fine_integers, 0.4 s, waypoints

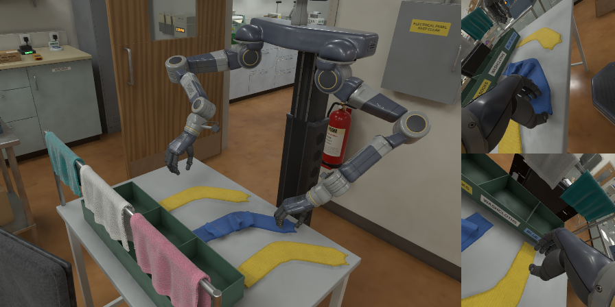R 518 -81 154, 0 0 -100, 100 2 0, 33, tips 15 23 124, 21 70 125, 4 71 125, -13 71 122, -28 73 109. L 308 273 17, 4 -6 -100, -57 82 -7, 40, tips 15 -19 124, 21 -74 125, 4 -75 125, -13 -75 121, -28 -77 109. Base. Camera 1134 829 794, -61 -65 -46, -74 67 4
51796,-8120,15393,22021,22400,27,3257,1491,2320,12440,2082,7049,12505,367,7106,12478,-1266,7089,12186,-2751,7296,10928,30770,27257,1656,-9424,29748,-1019,4014,1530,-1939,12433,2105,-7420,12527,391,-7485,12492,-1265,-7505,12129,-2775,-7662,10909,0,0,0

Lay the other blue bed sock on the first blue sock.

51820,-8109,15367,22024,22402,21,3269,1510,2276,12437,2079,7055,12503,364,7099,12481,-1262,7130,12182,-2745,7314,10928,30941,27046,1394,-9403,29752,-1036,2127,1526,-2394,12432,2105,-6871,12527,391,-7085,12492,-1265,-7106,12129,-2775,-7162,10909,-9,-16,-1
